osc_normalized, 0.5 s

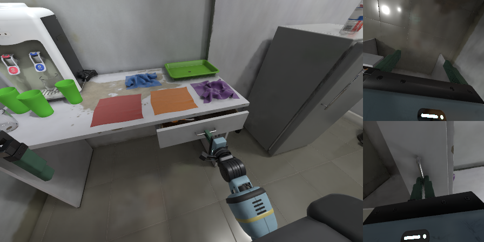R 609 -266 37, 99 0 -12, 12 0 99, 8. L 421 241 282, 0 0 -100, 0 100 0, 110. Base. Head -17 43. Camera 245 -25 513, 70 -21 -68, -29 -96 0

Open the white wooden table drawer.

[-0.313, 0.002, 0.000, 0.000, 0.000, 0.000, 1.00, 0.000, 0.000, 0.000, 0.000, 0.000, 0.000, -1.00, 0.000, 0.000, 0.000, 0.000, 0.000]
